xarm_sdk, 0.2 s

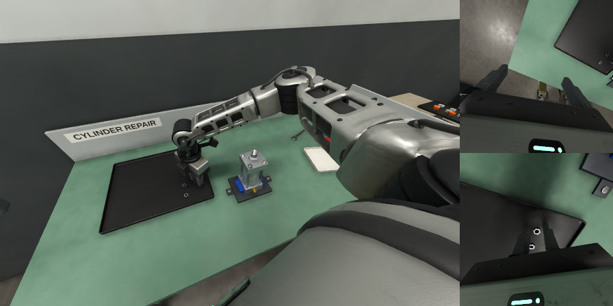R 446 -121 18, 0 0 -100, -95 -30 0, 26. L 395 257 253, 0 0 -100, 0 -100 0, 110. Base. Head -33 45. Camera 108 -44 477, 59 -39 -71, -54 -84 0
right.set_servo_cartesian([446.0, -120.9, 18.2, -180.0, 0.0, -72.4])
right.set_gripper_position(198)
left.set_servo_cartesian([394.9, 256.8, 252.8, 180.0, 0.0, 0.0])
left.set_gripper_position(850)
base.move(0.0, 0.0, 0.0)
head.move(-33.0, 44.9)

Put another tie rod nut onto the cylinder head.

right.set_servo_cartesian([446.1, -120.8, 18.2, -180.0, 0.1, -72.4])
right.set_gripper_position(0)
head.move(-32.9, 44.9)
